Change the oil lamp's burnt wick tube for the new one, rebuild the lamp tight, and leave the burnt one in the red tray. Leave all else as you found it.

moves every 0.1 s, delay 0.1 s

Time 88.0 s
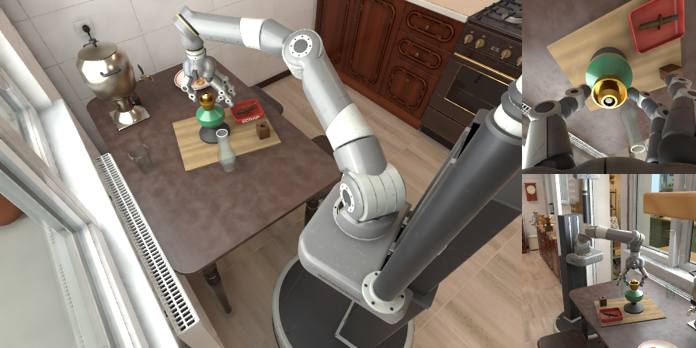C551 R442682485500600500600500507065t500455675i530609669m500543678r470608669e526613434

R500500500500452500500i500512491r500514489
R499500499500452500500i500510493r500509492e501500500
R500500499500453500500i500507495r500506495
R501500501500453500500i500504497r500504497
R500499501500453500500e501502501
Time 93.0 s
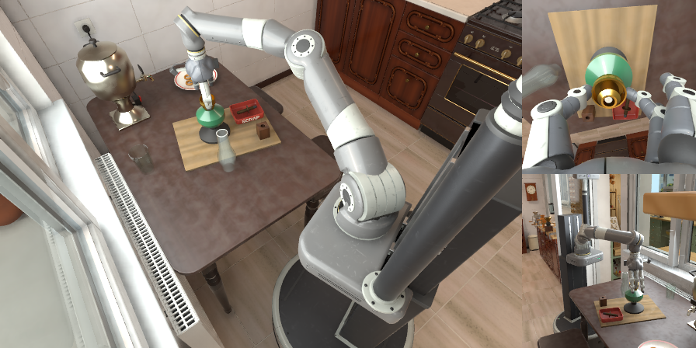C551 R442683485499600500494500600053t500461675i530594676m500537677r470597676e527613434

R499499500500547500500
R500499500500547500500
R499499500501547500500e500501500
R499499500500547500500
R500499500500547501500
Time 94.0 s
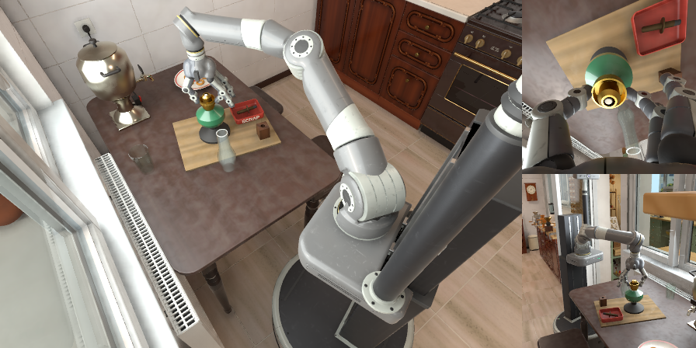C551 R442683485501600500598499482053t500461675i530594676m500537678r470596676e526614434

hold
R500499500500500500500
hold
hold
R500499501500501500500t500521495m500467490r500499500
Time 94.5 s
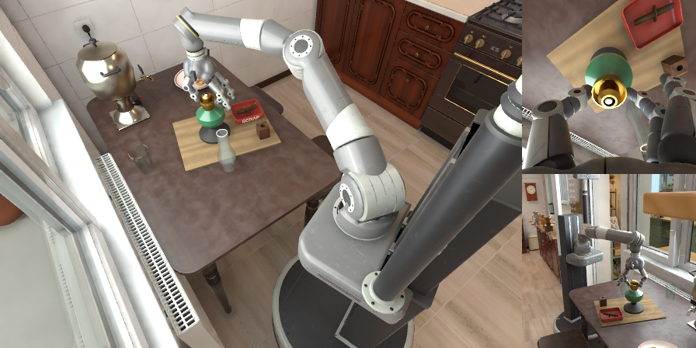C551 R442683485501600500597499477053t500461675i530594676m500537678r470596676e526613434

Rt500505499m500492499r500499500
Rt500499500m500501500r500501500
Rt500498500m500502500r500501500
R501500500500501501500t500497500m500502500
R501500500500498501500t500496500i500504498m500503500r500503498
R500500500500480500500t500495500i500516492m500503500r500515491e501502501
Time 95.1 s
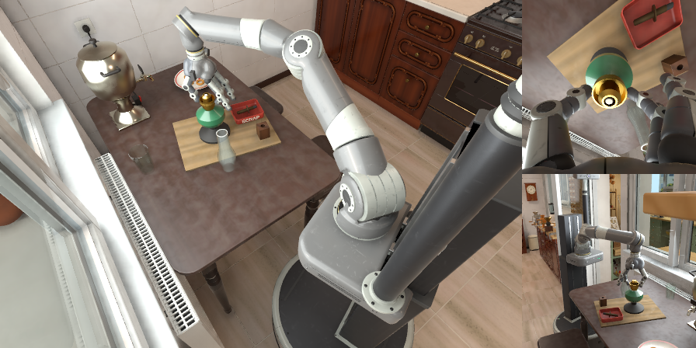C551 R442683485500600500597500476060t500458675i530594676m500541678r470596676e527613434

R499500499500462499500i500517491r500517490
R500500499500454500500t500498500i500516490r500516490
R500499500500452500500i500514490r500514490e502501501
R501500500500453500500i500512490r500511491
R500501500500453500500i500508493
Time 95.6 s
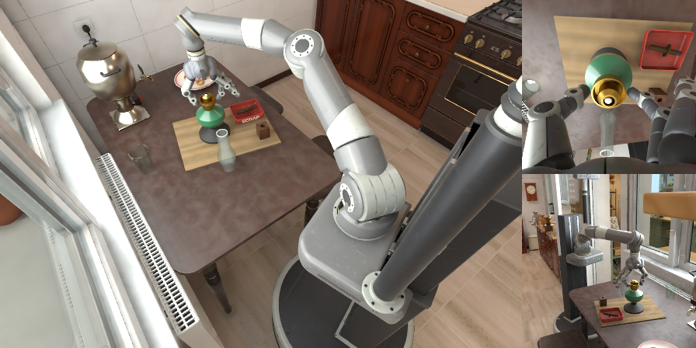C551 R442683485500600500586500550066t500454675i530618663m500543678r470620662e527613435

R500499500500453500500e500501501
R500499499500453500500i500503498r500502498
R500501500500453500500
R501500501500453499500e499502500
R500499500500453499500
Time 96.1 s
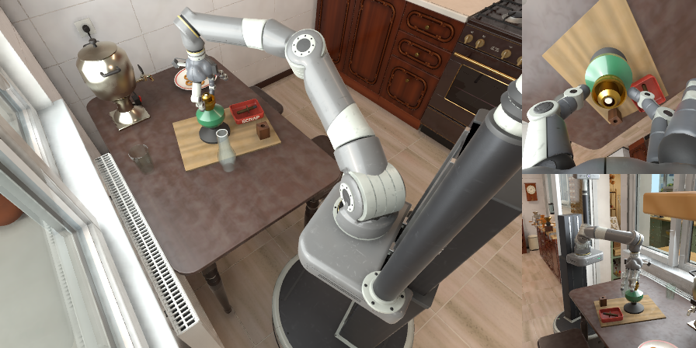C551 R442683485499600501512499599066t500454675i530625657m500543678r470624657e527614435

R500500500500453500500
R500499500500452500500e500501501
R500500500500453500500
R500501500500453500500
R501499500500453499500e499501500
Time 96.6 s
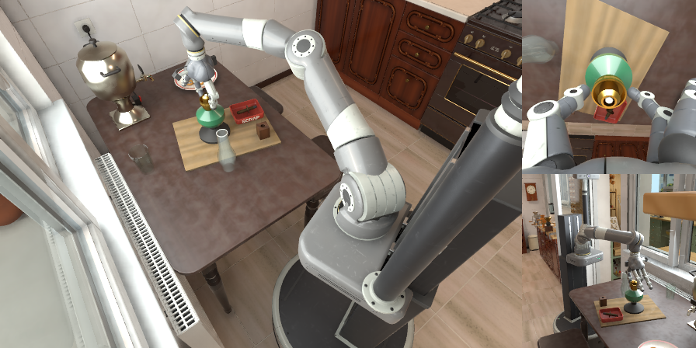C551 R442683485499600500428499569066t500454675i530625657m500543678r470625657e528614435

R500499500500453499500
R500500501500453500500
R500500500500453500500
R500500499500453500500e499502500
R499500499500453500500
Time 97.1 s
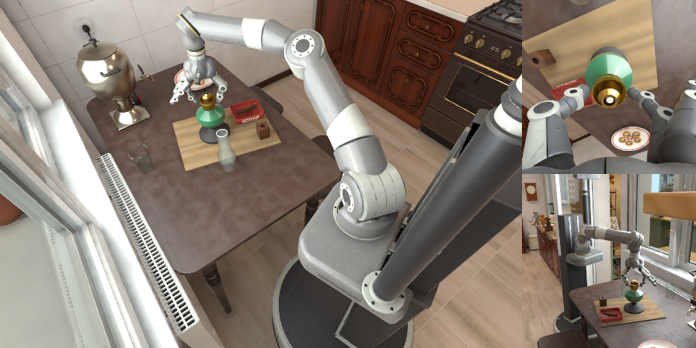C551 R442683485500600500401499484066t500454675i530625657m500543678r470625657e527614435

R500500500500453499500
R500499500501452499500e499501500
R499500500500452500500
R501501501500453500500
R500500500500454500500
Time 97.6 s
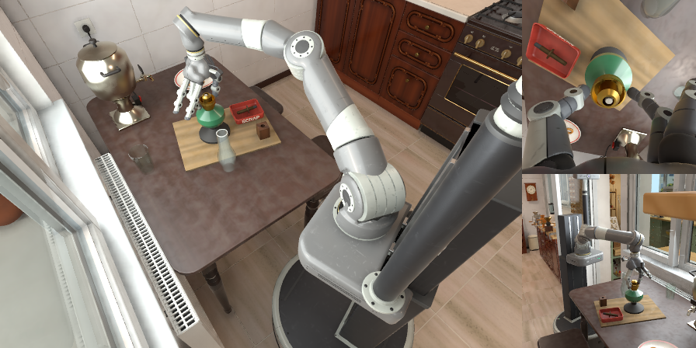C551 R442683486500600499454499411066t500454675i530625657m500543678r470625657e527614435

R500499499500466500500e499501501
R499499500500485500500
R500500500
hold
hold
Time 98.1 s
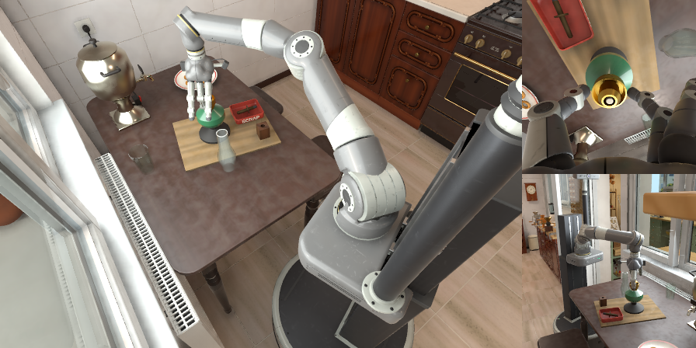C551 R442683485500600499493499400066t500454675i530625657m500543678r470625657e527614435

hold
hold
R500501500
hold
hold
hold
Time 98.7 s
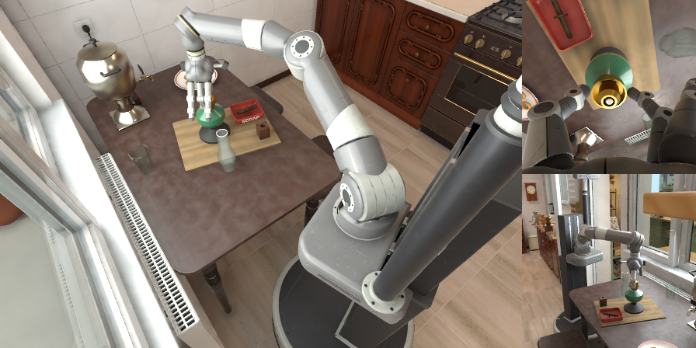C551 R442683485500600500492500400066t500454675i530625657m500543678r470625657e527614435

Rt500505501m500495500
R500500500500501500500t500507501m500494500
Rt500508499i500499501m500488498r500498502
R500500500500504500500t500503500i500500499m500497500r500501500
R501500500500521500500t500507499i500499500m500489498r500499501
R501499500500539500500t500519495i500497503m500472492r500495504
R500500500500546500500t500531490i500496504m500456482r500492506e500501501
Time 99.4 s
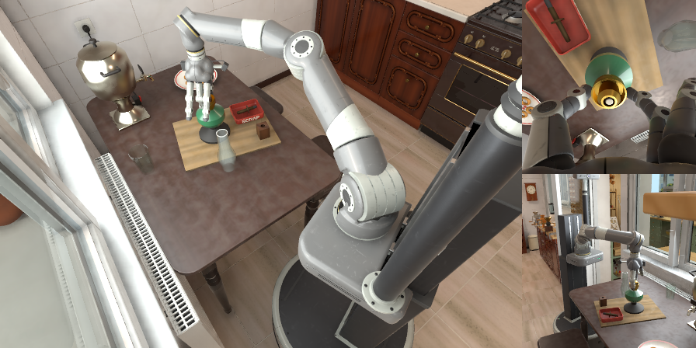C551 R442683485500600499469500405054t500460676i530620661m500537678r470623659e527614434

R500500500500547500500t500532489i500494505m500454480r500493506
R500499500500547500500t500533489i500492506m500453480r500495504
R500499500500547500500i500493505r500497502e502501500
R500499500500547500500i500495503r500497502
R500499500500547500500r500497502
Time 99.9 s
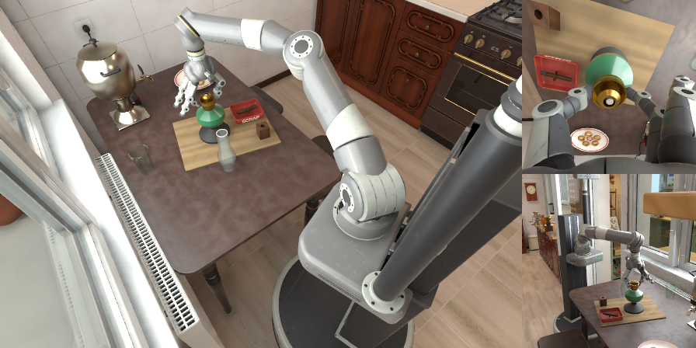C551 R442683485500600499406500466052t500462675i530608670m500536677r470610669e527614435

R500499500501547500500i500501499r500497502e503500501
R500499500500547500500
R500499500500547500500
R500499500500547500500e502499499
R500499500500547501500
